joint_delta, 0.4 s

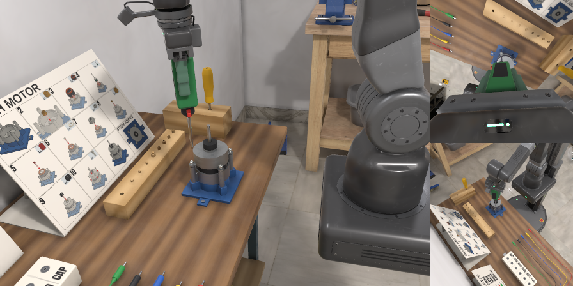R joints -8 17 95 0 69 163, 459 -10 274, 0 -1 -100, 43 -90 1, 42. Torso joints 488. Camera 178 674 579, 27 -81 -52, -96 -27 -7

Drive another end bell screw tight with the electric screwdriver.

R472431598503472527490
